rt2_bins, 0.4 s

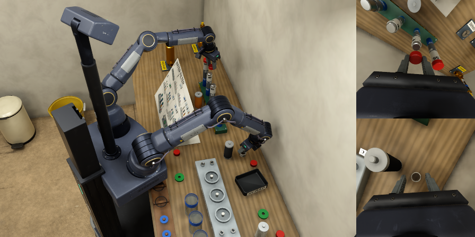R 555 -300 59, -3 38 -93, 100 8 0, 52. L 696 147 244, 21 1 -98, -8 100 0, 33. Base. Camera -315 -980 1416, 39 56 -73, 81 -58 -2

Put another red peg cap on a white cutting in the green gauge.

0 128 128 128 128 128 128 134 122 127 122 128 128 128 200 128 128 128
